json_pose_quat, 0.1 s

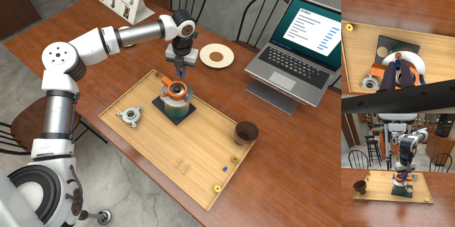R 823 73 930, -1 -1 -100, 35 -94 0, 12. Base. Camera 385 -250 1537, 38 34 -86, 64 -77 -2
{"arm": {"position": [0.823, 0.073, 0.930], "rotation": [0.002, 0.984, 0.178, -0.005], "gripper": 0.012}, "base": [0.000, 0.000, 0.000]}

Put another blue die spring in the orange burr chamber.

{"arm": {"position": [0.824, 0.073, 0.924], "rotation": [0.002, 0.984, 0.178, -0.004], "gripper": 0.000}}
